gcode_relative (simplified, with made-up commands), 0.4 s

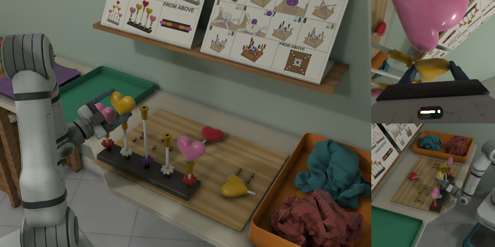R 431 287 1033, 97 4 24, -21 65 73, 82. Base. Camera -91 -639 1685, 54 62 -57, 77 -64 2

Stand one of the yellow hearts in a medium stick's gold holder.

G91 G1 X0.0 Y0.1 Z0.0 A0.0 B-0.1 C-0.5 S110.0
